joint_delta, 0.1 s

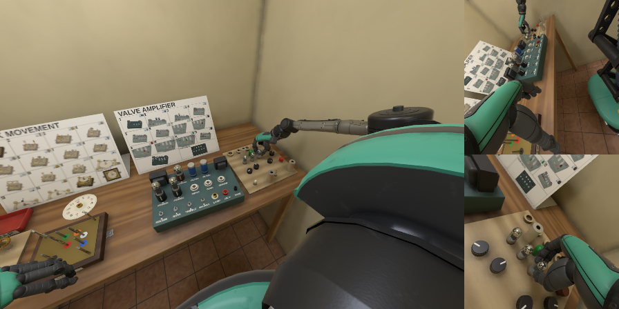R joints 51 79 -78 73 120 -30 -43, 463 -530 51, 0 1 -100, 97 25 0, 12, tips 15 34 123, 24 61 125, 6 62 125, -10 40 63, -21 39 57. L joints 102 93 -117 128 108 -50 -52, 316 243 163, 0 0 -100, -26 97 0, 96, tips 15 12 123, 21 -106 124, 4 -106 125, -13 -107 122, -28 -104 102. Torso joints 383. Base. Head -37 42. Camera 75 -50 587, 58 -45 -68, -60 -80 1

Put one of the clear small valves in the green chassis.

R519526505538463484545488t503526489i498486495m499487494r500500497l501501498 L500501500500500500500500
